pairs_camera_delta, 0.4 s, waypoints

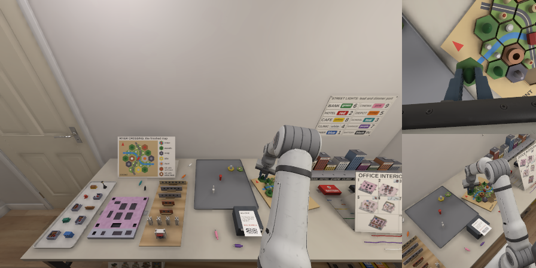R 393 275 854, 4 82 57, 85 26 -45, 18. Base. Camera 770, 0 -87 -50

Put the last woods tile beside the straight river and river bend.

position x=+136 y=+40 z=-59 rotation rx=+0.2 ry=+4.5 rz=+2.0 grip=-18 | base forward=+0 left=+0 turn_left=+0.0
